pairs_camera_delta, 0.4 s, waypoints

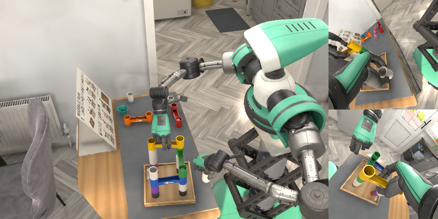R 9 144 1388, 5 76 65, 5 65 -76, 30, tips 15 23 125, 24 68 126, 6 68 125, -10 42 57, -22 41 52. L 176 265 1348, 3 76 64, 35 59 -72, 26, tips 15 -25 124, 24 -66 125, 5 -66 125, -10 -41 58, -21 -41 52. Base. Camera 1942, -4 -76 -64

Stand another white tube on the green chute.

R: position x=-10 y=-39 z=-2 grip=+9 thumb thumb_x=+0 thumb_y=-5 thumb_z=+0 index index_x=+0 index_y=+7 index_z=+0 middle middle_x=+0 middle_y=+7 middle_z=+0 ring ring_x=+0 ring_y=-1 ring_z=+6 little little_x=+1 little_y=-1 little_z=+7 | L: position x=-46 y=-65 z=-58 rotation rx=+0.0 ry=+0.2 rz=-0.1 grip=-14 thumb thumb_x=+2 thumb_y=-24 thumb_z=-8 index index_x=-2 index_y=+12 index_z=-4 middle middle_x=+0 middle_y=+11 middle_z=-4 ring ring_x=-1 ring_y=+0 ring_z=-1 little little_x=+0 little_y=+0 little_z=-1 | base forward=+0 left=-1 turn_left=+0.0
